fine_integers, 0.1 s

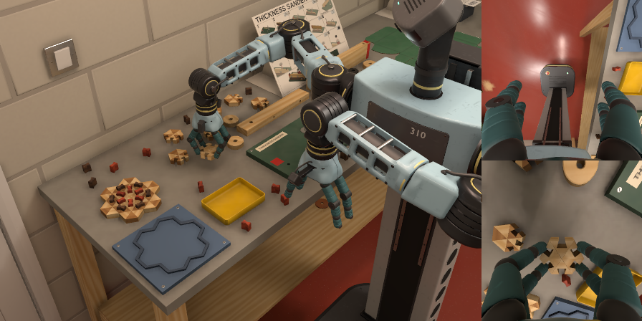R 227 -539 73, 1 0 -100, -44 90 0, 42, tips 19 -29 131, 19 29 131, -19 29 131, -19 -29 131. L 344 -50 245, 0 0 -100, 0 -100 0, 112, tips 19 66 131, 19 -66 131, -19 -66 131, -19 66 131. Base. Camera 1018 439 1001, -54 -58 -61, -71 70 -3
22739,-53912,7299,-7033,30571,-50,4154,1858,-2855,13053,1857,2919,13095,-1857,2871,13071,-1857,-2901,13076,34371,-5037,24502,-31396,-3,25,11170,1857,6612,13103,1857,-6615,13101,-1857,-6615,13101,-1857,6615,13100,0,0,0

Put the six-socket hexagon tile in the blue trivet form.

28612,-50558,8187,-5600,30883,-25,2676,1858,-2349,12980,1857,2001,12921,-1857,1977,12897,-1857,-1992,12901,34461,-5076,24488,-31407,-1,18,11170,1857,6612,13103,1857,-6615,13100,-1857,-6615,13101,-1857,6615,13100,-6,-14,1
